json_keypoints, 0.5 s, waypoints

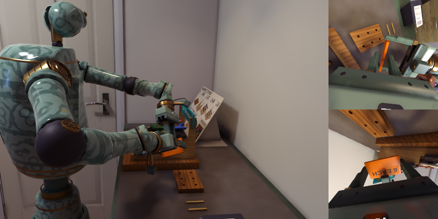R 443 -204 140, 66 61 -44, -75 52 -40, 88. L 446 -184 161, 2 -59 -81, -66 -62 44, 26. Base. Camera 202 -1038 504, 24 94 -24, 97 -24 2
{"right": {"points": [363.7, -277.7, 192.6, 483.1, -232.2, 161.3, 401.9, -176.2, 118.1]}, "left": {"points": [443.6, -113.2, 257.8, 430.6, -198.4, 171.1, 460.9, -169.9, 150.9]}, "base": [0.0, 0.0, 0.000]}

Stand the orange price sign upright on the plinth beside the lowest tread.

{"right": {"points": [363.7, -277.5, 192.8, 479.3, -229.5, 159.5, 405.6, -178.7, 120.3]}, "left": {"points": [442.6, -117.9, 251.4, 438.3, -195.1, 159.2, 451.6, -182.7, 150.3]}, "base": [-0.1, 0.0, 0.000]}
